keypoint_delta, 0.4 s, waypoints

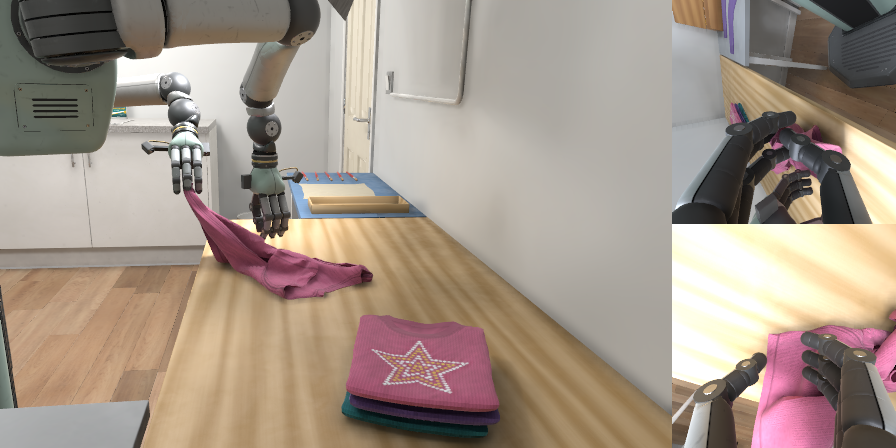R -155 339 1173, 1 100 0, 59 -1 -81, 40, tips 0 -29 145, 23 28 146, 0 28 146, -23 28 146. L -319 235 1121, 21 62 -76, -17 79 59, 0, tips 0 4 142, 23 4 143, 0 -14 149, -23 4 143. Base. Camera 398, 1 27 96, 100 -3 0

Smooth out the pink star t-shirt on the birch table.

R500524492496500504504500496t500497500i500503500m500503500r500503500 L500500500500500499500500499t500487493i500500500m500518493r500499500 B500500500
